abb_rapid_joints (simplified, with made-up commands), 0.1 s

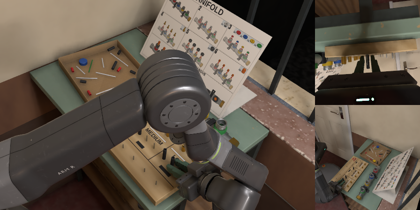R joints 49 69 67 53 88 38, 474 -265 42, 34 83 -43, -93 38 0, 19. Torso joints 471. Base. Camera -67 -443 855, 63 29 -72, 47 -88 7
MoveAbsJ [49.2,69.3,66.8,53.5,88.2,38.2], v10, fine, tool0;
g_MoveTo 18.8;
Set_torso [471.4];
Set_base [0.0,0.0,0.0];

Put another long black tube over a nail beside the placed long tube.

MoveAbsJ [49.5,68.9,66.6,53.3,88.8,38.6], v20, fine, tool0;
g_MoveTo 23.8;
Set_base [0.0,-0.1,0.0];
